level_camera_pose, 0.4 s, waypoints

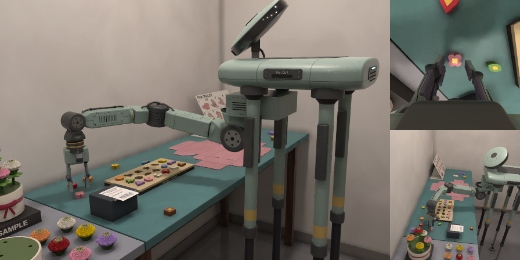R -450 481 1255, -1 100 0, 90 1 44, 44. Base. Camera 1331, 0 22 98, 100 2 0
R387620564499600500590501544044 B500500500

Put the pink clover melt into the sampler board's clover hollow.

R387625564
